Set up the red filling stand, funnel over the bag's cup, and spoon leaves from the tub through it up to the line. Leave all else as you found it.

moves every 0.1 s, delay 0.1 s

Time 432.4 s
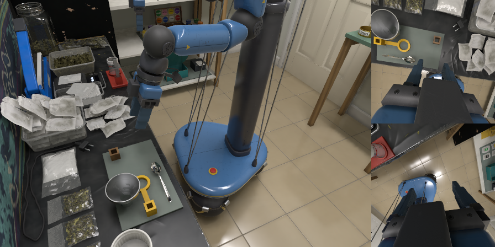C541 R445610551491600499483500599094e528565541 L467614379468594487460499591050e546566440

L520504449
L520503449
L520503449499500499497
L520503450
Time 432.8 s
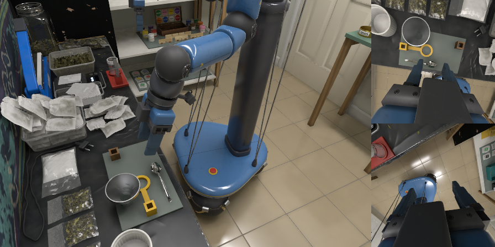C541 R445610551491600499483500599094e528565541 L476616357468594487460499591047e540566432

L519505451
L515513453
L509521460
L501524475
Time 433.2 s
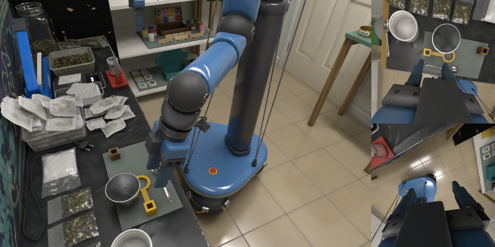C541 R445610551491600499483500599094e528565541 L483621336469594487460500591047e535563418

L495524490
L494516498
L497507500
L499502500
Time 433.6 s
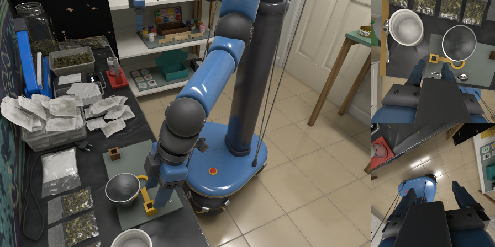C541 R445610551491600499483500599094e528565541 L482629331469594486460500591047e532561411

hold
hold
L497509501500500501492
L495518501500500501490
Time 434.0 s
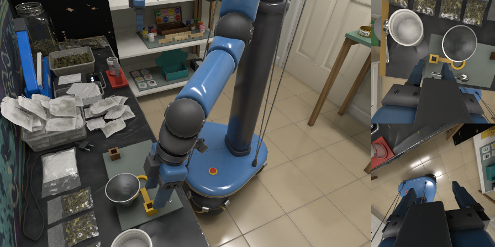C541 R445610551491600499483500599094e528565541 L482630331469594486459500591047e532561411

L493521499
L492521497
L494517498
L497511499
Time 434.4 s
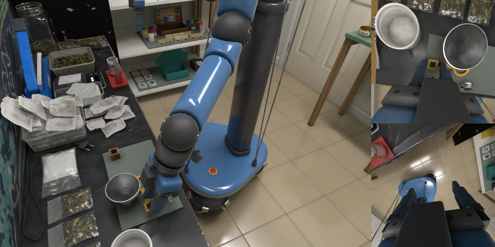C541 R445610551491600499483500599094e528565541 L479639330468594486460500591037e530560408

L499505500
hold
hold
L500499500500500500463
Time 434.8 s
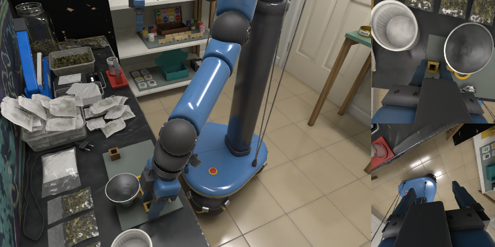C541 R445610551491600499483500599094e528565541 L478641330468594486459500591037e529559406

L500500500
hold
hold
hold
hold
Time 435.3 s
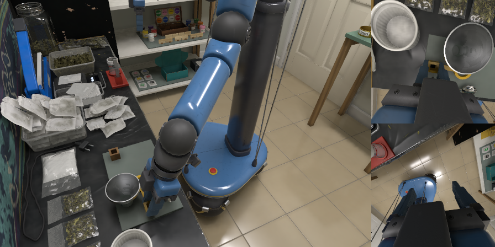C541 R445610551491600499483500599094e528565541 L478642330468594486459500591026e529559406

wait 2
L503492501
L505484502
L506482503
L506483503
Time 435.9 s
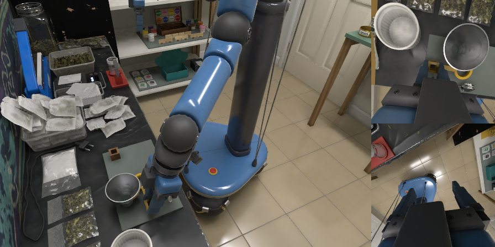C541 R445610551491600499483500599094e528565541 L479638330468594486459500591025e530560408

L504488502
L502494501
hold
hold
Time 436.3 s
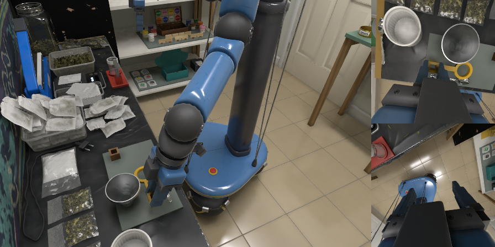C541 R445610551491600499483500599094e528565541 L481633331468594486459500591025e532561411

hold
L500499500
L500498500
L499490503
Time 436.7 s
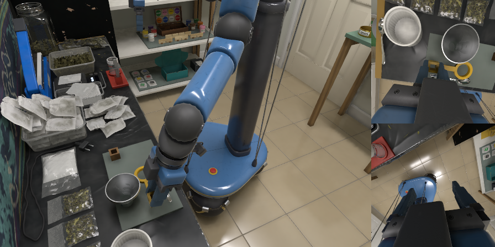C541 R445610551491600499483500599094e528565541 L481633331468594486459500591025e532561411

L498480506
L497467510
L495458514
L492457522
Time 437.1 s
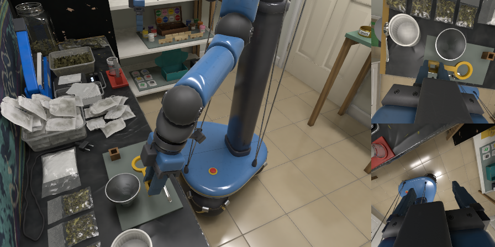C541 R445610551491600499483500599094e528565541 L480622334468594486459500591025e533562414

L489462530
L486475539
L483487546
L482495550
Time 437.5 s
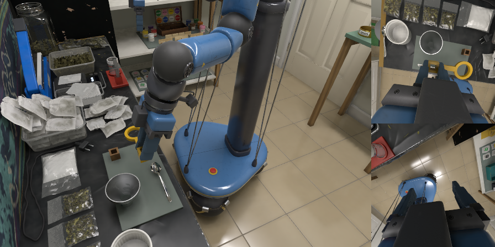C541 R445610551491600499483500599094e528565541 L475608349469594486459500591025e535564423

L482499550
L482500550
L482500550
L482500550
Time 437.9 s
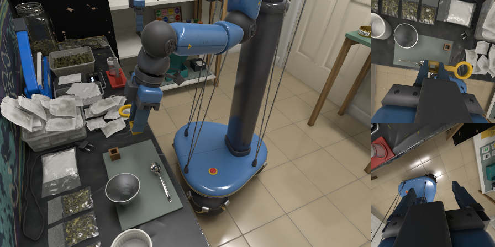C541 R445610551491600499483500599094e528565541 L467607371469594486459500591025e540566434

L483500549
L483500550
L482499550
L482499549
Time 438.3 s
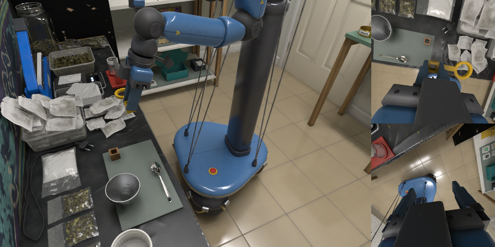C541 R445610551491600499483500599094e528565541 L459607393469594486459500591025e546566439

L482500549
L482500549
L482500550
L482499550
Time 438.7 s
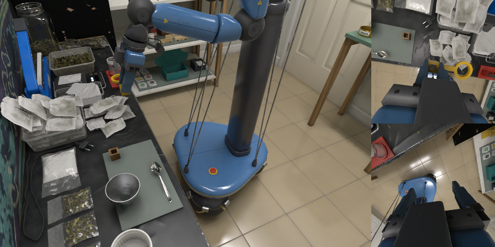C541 R445610551491600499483500599094e528565541 L452607415468594486459500591025e547566439

L481499550
L482500549
L482500549
L482499550
